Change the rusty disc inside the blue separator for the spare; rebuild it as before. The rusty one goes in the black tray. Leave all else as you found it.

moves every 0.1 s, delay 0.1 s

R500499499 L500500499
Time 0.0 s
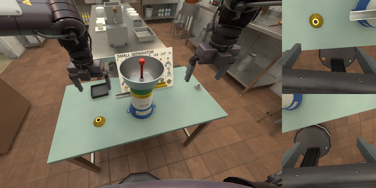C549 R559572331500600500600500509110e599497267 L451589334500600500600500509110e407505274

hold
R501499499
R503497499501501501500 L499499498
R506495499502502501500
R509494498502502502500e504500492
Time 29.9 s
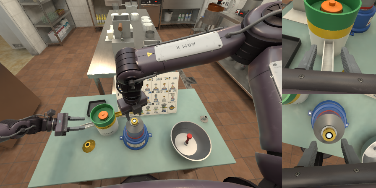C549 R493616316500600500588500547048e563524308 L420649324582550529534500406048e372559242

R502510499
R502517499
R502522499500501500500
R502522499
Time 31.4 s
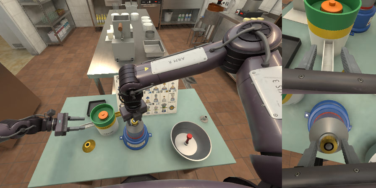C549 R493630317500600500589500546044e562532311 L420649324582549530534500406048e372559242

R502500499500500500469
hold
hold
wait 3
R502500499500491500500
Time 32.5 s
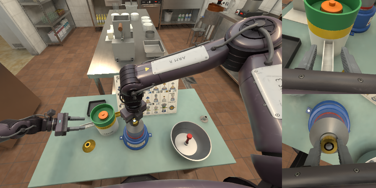C549 R493630317500600500562500578031e561528310 L421649324582549530534500406048e372559242

R501499499500442500500
R501499499501442500500e490485494
R501500499501442500500
R501500499501442500500e488484492
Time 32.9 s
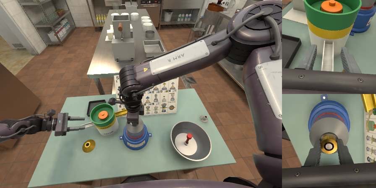C549 R493630317500600500490500600031e558523308 L420649324582550529534500406048e372559242

R501500499501442500500
R501500499501442500500
R502500499501442500500e487485491
R502500499500442500500
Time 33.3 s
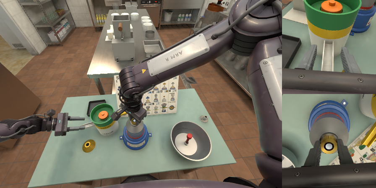C549 R493630317500600500411500546031e552514304 L420649324582550530534500406048e372559242

R502500498500442500500
R502500498500442500500
R502500498500442500500e491493494
R502500498500442500500e496499499
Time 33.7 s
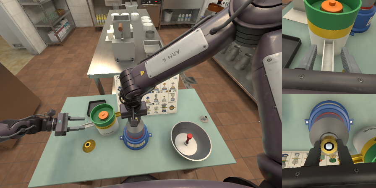C549 R493630317500600500408500461031e548509300 L421649324582549529534500406048e372559242

R502500498500442500500e498501500
R502500499500442500500e498501500
R502500499500442500500e500502502
R502500499500442500500e498500500
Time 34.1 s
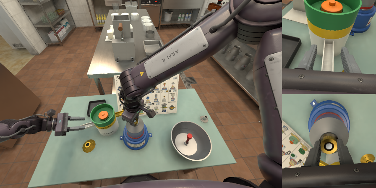C549 R493630317500600500472500404031e548509300 L421649324582549530534500406048e372559242

R502500499500442500500e497500500
R502500499500442500500e499502502
R502500499500442500500e499502501
R502500499500442500500e498501500
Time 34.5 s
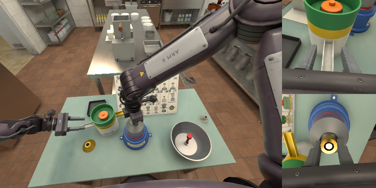C549 R493630317500600500557500418031e548509299 L421649324582550529534500406048e372559243

R502500499500445500510
R502500499500458500500
R502500499500475500500
R502500499500496500500
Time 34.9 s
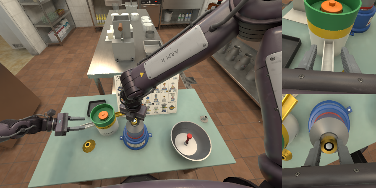C549 R493630317500600500597500475031e546506297 L421649324582549530534500406048e372559243

R501499499500515500500
R500499500500535500500
R500499500500551500500
R501499499500557500500
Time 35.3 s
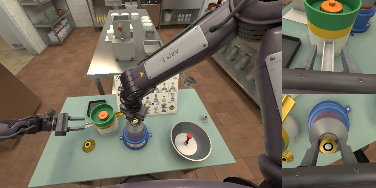C549 R493630317500600500583500444041e549510301 L421649324582550529534500406048e372559242

R501499499500558500500
R501500499500558500500
R501500499500557500500e508515509
R501500499501557500500
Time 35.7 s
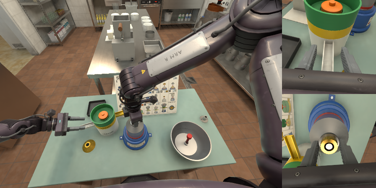C549 R493630317500600500520500402041e553515304 L420649324582550529534500406048e372559242

R501499499501558500500
R501499498500558500500
R501500499500558500500e505515507
R501500499500558500500
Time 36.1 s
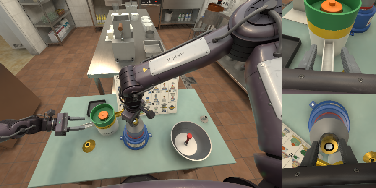C549 R493630316500600500429500429041e558523309 L420649324582550530534500406048e372559242

R501499499500558500500
R501499499500558500500e504514505
R501500499501558500500
R501500499501557500500
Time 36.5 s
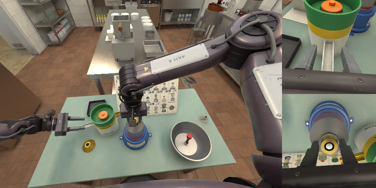C549 R493630317500600500400500499041e560528310 L420649324582550529534500406048e372559242

R501500499500557500500e503514504
R501499499500558500500e499503501
R501499499500558500500e500502501
R501499499500558500500e498500500
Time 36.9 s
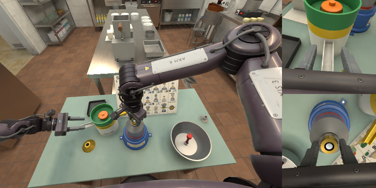C549 R493630316500600500445500583041e562533312 L420649324582550529534500406048e372559242

R501500499500558500500e497500500
R501500499500558500500e498498500
R501499499500558500500e499502501
R501499499500558500500e500503501
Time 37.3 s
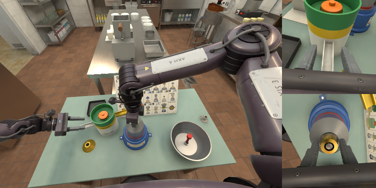C549 R493630317500600500529500596041e562533312 L420649324582550529534500406048e372559242

R502500499500555500480e499500500
R501500499500542500500
R501499499500527500500
R501499499500513500500
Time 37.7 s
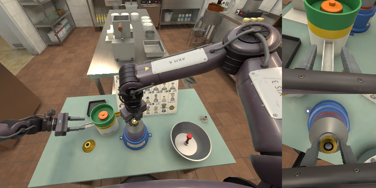C549 R493630317500600500582500557041e562534312 L420649324582550529534500406048e372559242

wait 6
R502499499
hold
hold
R502499499501492500500
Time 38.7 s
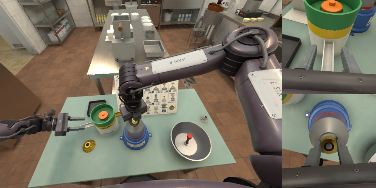C549 R493630316500600500588500547031e562535312 L421649324582549529534500406048e372559242

R502499499501480500500e496492498
R502499499500464500500
R502499499500450500500
R502499499500443500500e494485496
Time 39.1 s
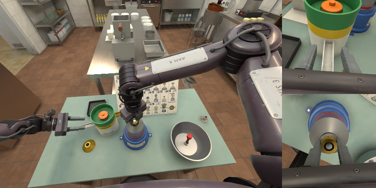C549 R493630317500600500563500578031e561531311 L421649324582549530534500406048e372559242

R502499498500441500500
R502499498500442500500e494485495
R502499498500442500500
R502499498500442500500e491484493
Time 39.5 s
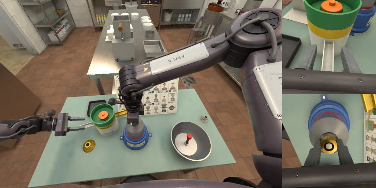C549 R493630316500600500480500598031e559524309 L421649324582549529534500406048e372559242

R502499498500442500500
R502499498500441500500
R502499498500441500500e489484492
R502499498500442500500
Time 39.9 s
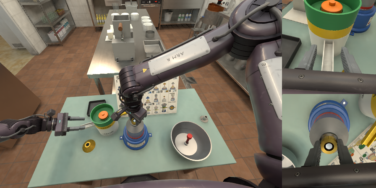C549 R493630316500600500411500546031e555517305 L421649324582549530534500406048e372559242

R502499498500442500500e489485491
R502499498500442500500
R502499498500442500500e485485489
R502499498500442500500
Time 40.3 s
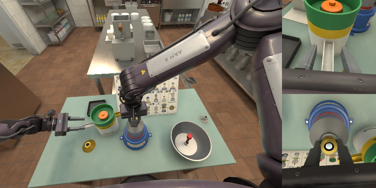C549 R493630317500600500408500461031e550510301 L421649324582550529534500406048e372559242

R502499498500441500500e492494494
R503499498500441500500e498501500
R503499498500442500500e498501500
R503499498500442500500e497501500
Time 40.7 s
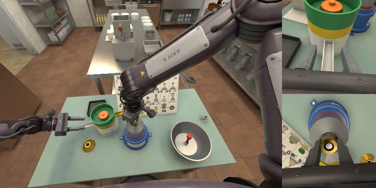C549 R493630317500600500462500408031e549509299 L421649324582549529534500406048e372559242

R502499498500442500500e499503502
R502499498500442500500e497501500
R502499498500442500500e496500499
R502499498500442500500e498502501
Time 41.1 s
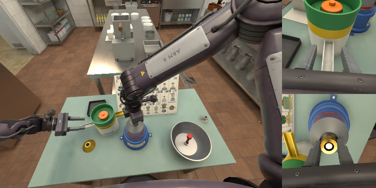C549 R493630316500600500557500418031e548508299 L421649324582550529534500406048e372559242

R502499499500445500510e496500499
R502499499500457500500
R502499499500474500500
R502499499500496500500
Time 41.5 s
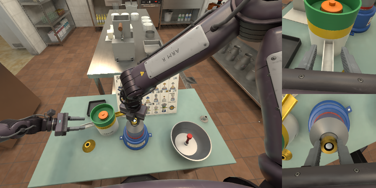C549 R493629317500600500597500475031e547507298 L421649324582549530534500406048e372559242

R502499499501516500500
R501500498500535500500
R501500498500550500500
R501499499500557500500
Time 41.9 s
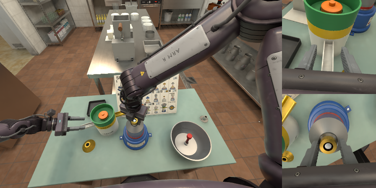C549 R493630316500600500583500444041e550510301 L421649324582550530534500406048e372559242

R501499499500558500500
R501500499500558500500
R501500499500558500500e507515509
R501499499501558500500
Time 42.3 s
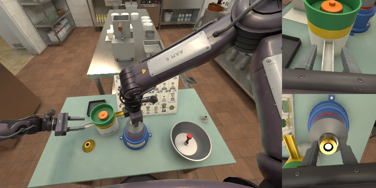C549 R493630316500600499510499400041e555517305 L420649324582550529534500406048e372559242

R501499499501558500500
R501500499500558500500
R501500499500558500500e505515507
R501499499500557500500
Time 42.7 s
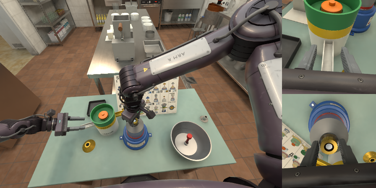C549 R493630316500600500429500430041e559524309 L420649324582550529534500406048e372559242

R501499499500557500500
R501500499500558500500
R501500499500558500500e502512504
R501500499500558500500
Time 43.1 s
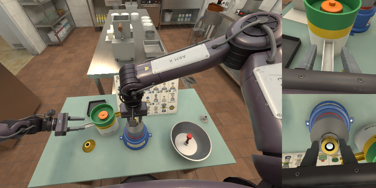C549 R493630316500600500400500499041e561529311 L420649324582550529534500406048e372559242

R501499499501558500500e501511503
R502499499500558500500e499503501
R502499499500558500500
R501500499500558500500e497500500
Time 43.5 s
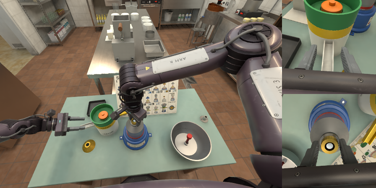C549 R493630316500600500445500584041e562534312 L420649324582550529534500406048e372559242

R501500499500557500500e497500500
R500499499500557500500e497499500
R501499499500558500500e499503501
R501499499500558500500e498499500
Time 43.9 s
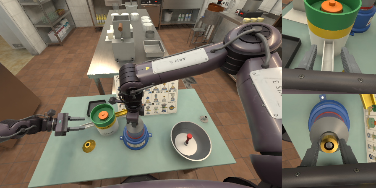C549 R493630316500600500518500598041e562533312 L420649324582550529534500406048e372559242

R501500499500556500480e498499500
R501500499500542500500
R501499499500526500500
R501499499500513501500
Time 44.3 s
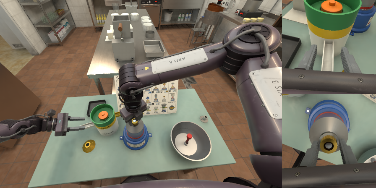C549 R493630316500600500585500553034e562534312 L420649324582550529534500406048e372559242

hold
hold
R502499499500500500500
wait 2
R502499499500491500500
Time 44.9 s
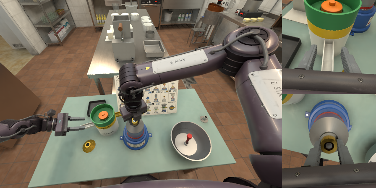C549 R493630316500600500589500547031e563535312 L421649324582549529534500406048e372559242

R502499499500480500500
R502499499500464500500e495489497
R502499499500449500500
R502499499500442500500
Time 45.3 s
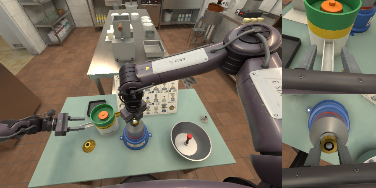C549 R493630316500600500563500578031e561531311 L421649324582549529534500406048e372559242

R501499499500442500500e492486496
R501499499500442500500
R501499499500442500500e491484494
R501499498500442500500
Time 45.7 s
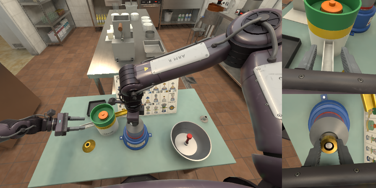C549 R493630317500600500490500600031e559526310 L420649324582550529534500406048e372559242

R501499498500442500500e491484493
R502499498500442500500
R502499498500442500500
R502499498500442500500e488485492
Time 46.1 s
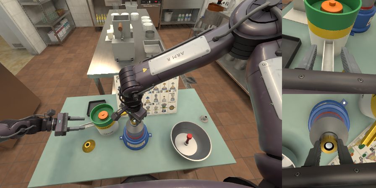C549 R493629317500600500411500546031e555518305 L421649324582549529534500406048e372559242

R502499497500442500500
R502499497500442500500
R502499497500442500500e486486489
R503499497500442500500
